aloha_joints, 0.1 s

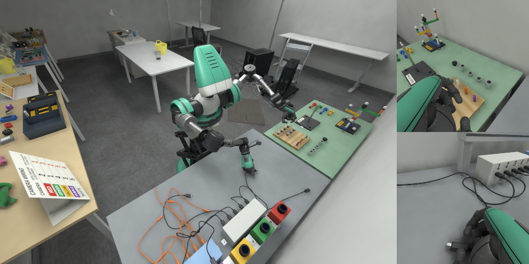R joints 102 0 -122 97 -134 82 -9, 498 80 793, 37 33 -87, 66 -75 0, 13, tips 17 28 106, 17 67 107, 6 44 75, -10 41 66, -21 39 60. L joints 60 117 -55 131 -121 55 -69, 440 470 990, 44 -20 -88, -42 -91 0, 14, tips 17 -27 107, 17 -68 108, 6 -43 74, -10 -40 66, -21 -39 59. Torso joints 213. Base. Camera 780 -636 1748, -58 46 -68, 60 80 2
[1.051, 2.034, -0.957, 2.280, -2.111, 0.951, -1.201, 0.14, 0.017, -0.027, 0.107, 0.017, -0.068, 0.108, 0.006, -0.043, 0.074, -0.010, -0.040, 0.066, -0.021, -0.039, 0.059, 1.784, -0.003, -2.126, 1.692, -2.332, 1.425, -0.160, 0.13, 0.017, 0.028, 0.106, 0.017, 0.067, 0.107, 0.006, 0.044, 0.075, -0.010, 0.041, 0.066, -0.021, 0.039, 0.060, 0.213, 0.000, 0.000, 0.000]

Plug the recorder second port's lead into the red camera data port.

[1.051, 2.034, -0.957, 2.280, -2.111, 0.951, -1.201, 0.14, 0.017, -0.027, 0.107, 0.017, -0.068, 0.108, 0.006, -0.043, 0.074, -0.010, -0.040, 0.066, -0.021, -0.039, 0.059, 1.773, -0.010, -2.134, 1.677, -2.341, 1.417, -0.157, 0.13, 0.017, 0.028, 0.106, 0.017, 0.067, 0.107, 0.006, 0.044, 0.074, -0.010, 0.041, 0.066, -0.021, 0.039, 0.059, 0.213, 0.000, 0.000, -0.001]
